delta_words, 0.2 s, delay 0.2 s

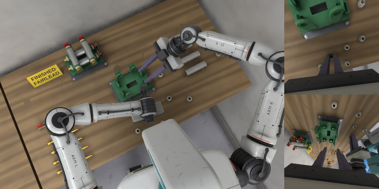R 6 942 317, -62 71 -33, 47 0 -88, 42. L 14 1106 163, 0 100 0, 95 0 32, 14. Base. Camera 1128, 0 97 24, 100 1 0

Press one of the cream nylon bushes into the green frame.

R right 1 tipaway 0 L up 4 close 14 B500500500
